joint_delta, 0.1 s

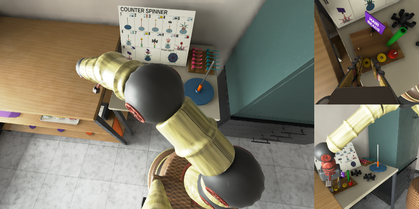R joints -63 17 38 72 -32 53 100, 431 526 40, 41 -13 -90, -30 -95 0, 29. Torso joints 9. Base. Camera 33 212 737, 41 10 -91, 24 -97 0

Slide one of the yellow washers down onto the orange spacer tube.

R501488494505505511491471 B500500500
